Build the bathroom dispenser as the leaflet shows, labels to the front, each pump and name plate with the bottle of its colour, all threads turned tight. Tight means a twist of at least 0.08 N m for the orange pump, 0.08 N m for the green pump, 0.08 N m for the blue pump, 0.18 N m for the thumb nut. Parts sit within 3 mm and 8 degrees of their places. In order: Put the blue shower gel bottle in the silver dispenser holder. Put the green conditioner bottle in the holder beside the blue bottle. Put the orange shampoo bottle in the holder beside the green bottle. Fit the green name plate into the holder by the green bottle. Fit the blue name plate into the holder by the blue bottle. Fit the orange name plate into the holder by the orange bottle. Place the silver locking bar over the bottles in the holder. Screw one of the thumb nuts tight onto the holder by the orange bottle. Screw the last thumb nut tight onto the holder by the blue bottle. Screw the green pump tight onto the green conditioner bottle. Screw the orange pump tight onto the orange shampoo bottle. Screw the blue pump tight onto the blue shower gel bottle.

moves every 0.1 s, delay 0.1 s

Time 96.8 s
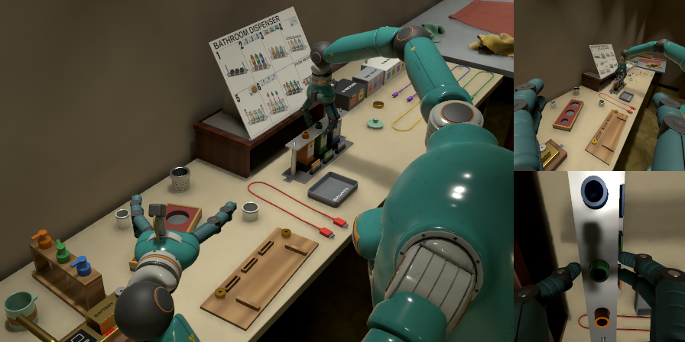C533 R548710645500600499581499441045t500469645i512530646m488530646e599626597 L473634437509506599600494492126t500575645i512426647m488426647e515681351

hold
hold
hold
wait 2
R500489500
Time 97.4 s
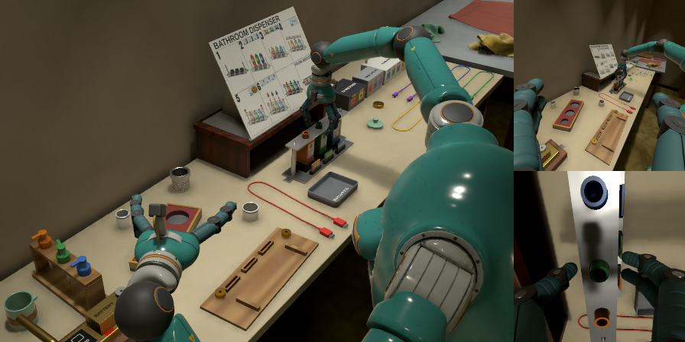C533 R548710645500600499581499441053t500465645i512535646m488535646e599626597 L473634437509506599600494492126t500575645i512426647m488426647e515681351

R499478500500499501500t500504500i500496500m500496500
R497474499500498501500i500495500m500495500
R493475496501495502500t500504500
R481477489503489504500t500504500i500495500m500495500
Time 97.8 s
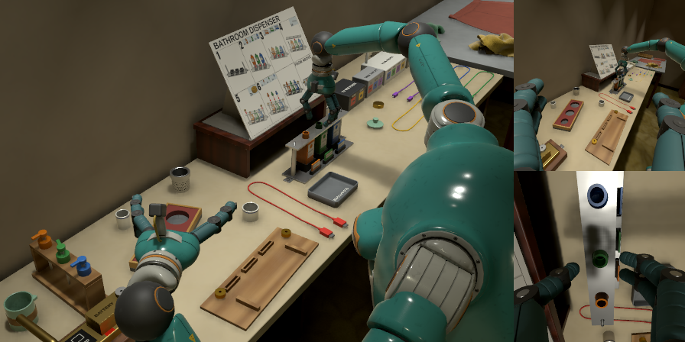C533 R547701645499600499582501443047t500468645i512531646m488531646e601623597 L473633437509506599600495492126t500575645i512426647m488426647e515681351

R469479480504483507500t500504500i500496500m500495500
R460482471506478509500t500500501i500499500m500499500
R457485464507475509500t500506499i500496499m500496499
R456488460509474509500t500502500i500498500m500499500
